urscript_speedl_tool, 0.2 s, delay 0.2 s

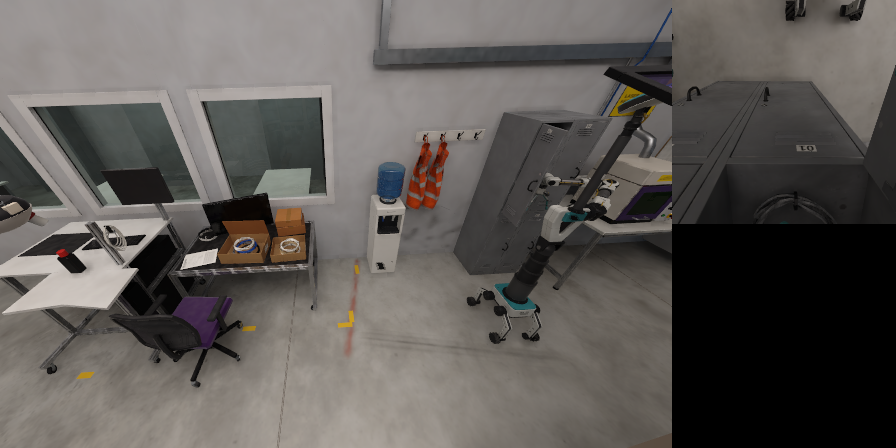R 1817 1116 1831, 0 100 1, -90 0 45, 175, tips 0 -111 191, 96 56 191, -96 56 191. Base. Camera 2180, -1 57 82, 100 2 0

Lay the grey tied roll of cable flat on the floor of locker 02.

speedl(in_tool([0.048, -0.085, -0.015, 0.00, 0.00, 0.00]), a=5)
rq_move(0)
set_thumb([0.000, 0.000, 0.000])
set_index([0.000, 0.000, 0.000])
set_middle([0.000, 0.000, 0.000])
set_base([0.000, 0.000, 0.00])
